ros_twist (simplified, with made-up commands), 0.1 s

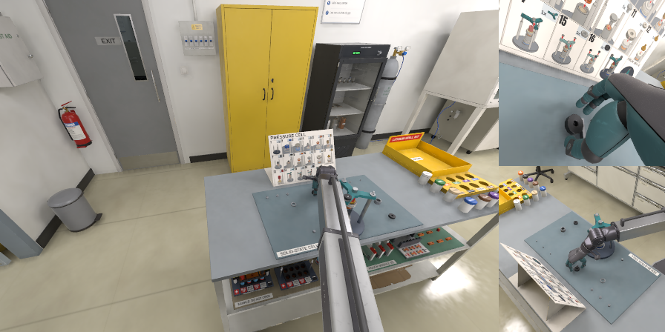R 868 -145 32, 0 -1 -100, 97 -24 0, 45, tips 15 17 122, 24 79 123, 6 76 123, -8 31 78, -18 32 70. Base. Camera 43 175 757, 82 4 -57, 5 -100 0

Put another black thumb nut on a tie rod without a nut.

twist: {linear: {x: 0.000, y: 0.002, z: -0.019}, angular: {x: 0.00, y: 0.00, z: 0.00}}
gripper: {position: 0.041}
thumb: {thumb_x: 0.000, thumb_y: 0.000, thumb_z: 0.000}
index: {index_x: 0.000, index_y: -0.023, index_z: 0.000}
middle: {middle_x: 0.000, middle_y: -0.016, middle_z: 0.000}
ring: {ring_x: 0.000, ring_y: 0.000, ring_z: 0.000}
little: {little_x: 0.000, little_y: 0.000, little_z: 0.000}
cmd_vel: {linear: {x: 0.000, y: 0.000}, angular: {z: 0.00}}
